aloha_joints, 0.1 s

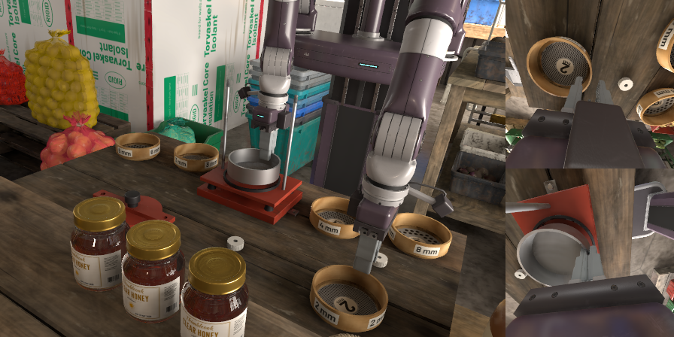R joints -21 40 34 104 0 2 -69, 350 -80 857, 0 0 -100, -100 1 0, 4. L joints 6 72 15 55 0 38 -95, 563 239 825, -1 0 -100, -100 0 1, 28. Torso joints 795. Base. Camera 1164 325 1241, -80 -43 -42, -51 86 9
[0.098, 1.255, 0.258, 0.964, -0.001, 0.672, -1.664, 0.30, -0.360, 0.692, 0.602, 1.815, 0.001, 0.031, -1.201, 0.05, 0.795, 0.000, 0.000, 0.000]

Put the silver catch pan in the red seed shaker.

[0.098, 1.255, 0.258, 0.964, -0.001, 0.672, -1.663, 0.30, -0.357, 0.690, 0.614, 1.818, -0.025, 0.016, -1.178, 0.00, 0.795, 0.000, 0.000, 0.001]
